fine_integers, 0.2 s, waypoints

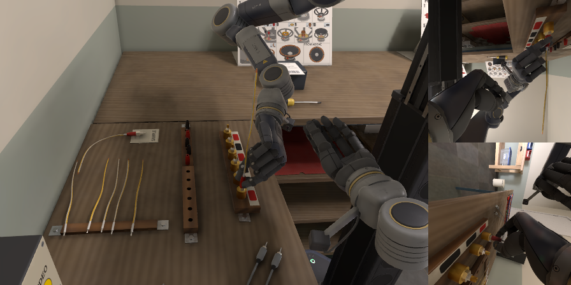R 315 52 64, 74 29 -61, -36 93 0, 1, tips 15 35 124, 16 57 126, 7 45 62, -10 42 56, -22 41 51. L 207 80 195, 34 -82 46, 48 57 66, 0, tips 15 -41 123, 22 -51 126, 4 -50 125, -12 -51 122, -27 -53 109. Base. Camera 466 542 493, -14 -82 -56, -99 15 3
31463,5178,6356,-4119,22009,2020,95,1454,3518,12362,1586,5706,12588,656,4519,6233,-977,4236,5598,-2176,4141,5093,20698,7976,19540,9279,5788,-3014,0,1463,-4131,12350,2152,-5088,12575,447,-4972,12463,-1226,-5107,12174,-2742,-5286,10937,0,0,0

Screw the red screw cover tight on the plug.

31499,5175,6416,-5760,21724,2820,131,1454,3418,12362,1586,5806,12588,653,4515,6213,-1067,4223,5631,-2139,4142,5092,20673,7979,19550,9283,5788,-3013,0,1472,-4358,12294,2067,-4775,12466,453,-4922,12438,-1227,-5129,12173,-2710,-5298,10930,6,-2,-1
